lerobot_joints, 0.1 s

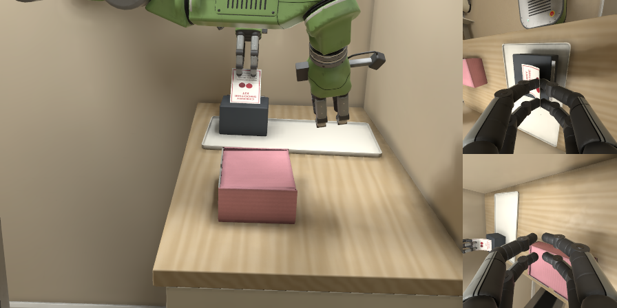R joints 17 35 41 15 74 -111 109, 676 -218 182, 17 58 -80, 7 -81 -58, 6, tips 18 -11 146, 18 11 146, -18 11 146, -18 -11 146. L joints 23 13 59 25 74 -137 -62, 549 297 143, -3 -40 -91, 8 91 -41, 0, tips 19 5 146, 18 -6 146, -18 -5 146, -18 7 146. Torso joints 789. Base. Camera 476 -1289 481, 2 94 -34, 100 -2 3
{"right_j1.pos": 16.9, "right_j2.pos": 35.4, "right_j3.pos": 41.1, "right_j4.pos": 14.7, "right_j5.pos": 73.5, "right_j6.pos": -111.5, "right_j7.pos": 109.4, "right_grip.pos": 5, "right_thumb_x.pos": 18.4, "right_thumb_y.pos": -11.1, "right_thumb_z.pos": 146.3, "right_index_x.pos": 18.4, "right_index_y.pos": 11.1, "right_index_z.pos": 146.1, "right_middle_x.pos": -18.4, "right_middle_y.pos": 11.0, "right_middle_z.pos": 146.4, "right_ring_x.pos": -18.4, "right_ring_y.pos": -10.6, "right_ring_z.pos": 146.3, "left_j1.pos": 23.0, "left_j2.pos": 12.7, "left_j3.pos": 59.1, "left_j4.pos": 25.4, "left_j5.pos": 74.0, "left_j6.pos": -137.0, "left_j7.pos": -61.6, "left_grip.pos": 0, "left_thumb_x.pos": 18.6, "left_thumb_y.pos": 4.7, "left_thumb_z.pos": 146.5, "left_index_x.pos": 18.4, "left_index_y.pos": -6.4, "left_index_z.pos": 146.5, "left_middle_x.pos": -18.4, "left_middle_y.pos": -4.5, "left_middle_z.pos": 146.4, "left_ring_x.pos": -18.4, "left_ring_y.pos": 6.8, "left_ring_z.pos": 145.7, "t1.pos": 789.1, "forward.pos": 0.0, "left.pos": 0.0, "turn_left.pos": 0.0}

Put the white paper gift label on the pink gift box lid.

{"right_j1.pos": 16.9, "right_j2.pos": 35.5, "right_j3.pos": 41.0, "right_j4.pos": 14.7, "right_j5.pos": 73.5, "right_j6.pos": -111.4, "right_j7.pos": 109.4, "right_grip.pos": 5, "right_thumb_x.pos": 18.4, "right_thumb_y.pos": -11.2, "right_thumb_z.pos": 146.1, "right_index_x.pos": 18.4, "right_index_y.pos": 11.4, "right_index_z.pos": 146.2, "right_middle_x.pos": -18.4, "right_middle_y.pos": 11.4, "right_middle_z.pos": 146.6, "right_ring_x.pos": -18.4, "right_ring_y.pos": -10.9, "right_ring_z.pos": 146.4, "left_j1.pos": 22.3, "left_j2.pos": 11.9, "left_j3.pos": 65.8, "left_j4.pos": 21.9, "left_j5.pos": 77.7, "left_j6.pos": -141.4, "left_j7.pos": -56.7, "left_grip.pos": 0, "left_thumb_x.pos": 18.6, "left_thumb_y.pos": -7.2, "left_thumb_z.pos": 140.2, "left_index_x.pos": 18.4, "left_index_y.pos": 11.5, "left_index_z.pos": 137.1, "left_middle_x.pos": -18.4, "left_middle_y.pos": 12.2, "left_middle_z.pos": 137.1, "left_ring_x.pos": -18.4, "left_ring_y.pos": -8.0, "left_ring_z.pos": 138.4, "t1.pos": 789.1, "forward.pos": 0.1, "left.pos": -0.1, "turn_left.pos": 0.0}
